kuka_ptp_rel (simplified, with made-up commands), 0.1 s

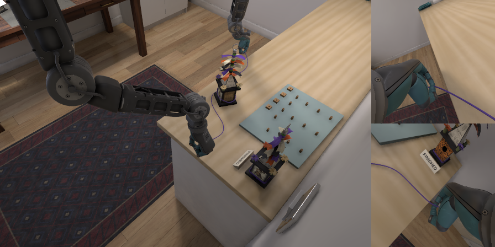R joints 13 11 -70 70 0 -62 54, 297 -23 852, -35 -21 -91, 90 18 -39, 0, tips 18 39 106, 20 48 107, 7 45 63, -11 43 55. L joints 1 51 -110 40 -27 -25 -123, 10 668 800, 21 -11 -97, 13 -98 14, 0, tips 17 -39 105, 20 -48 107, 7 -45 63, -10 -43 56. Torso joints 687. Base. Camera 603 -383 1612, -44 44 -79, 70 72 1

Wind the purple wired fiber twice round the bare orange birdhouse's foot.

R: PTP_REL {A1 -1.76, A2 0.13, A3 0.19, A4 -0.66, A5 -4.50, A6 1.68, A7 6.44}
L: PTP_REL {A1 0.00, A2 -0.02, A3 0.01, A4 -0.06, A5 -0.02, A6 0.03, A7 0.02}
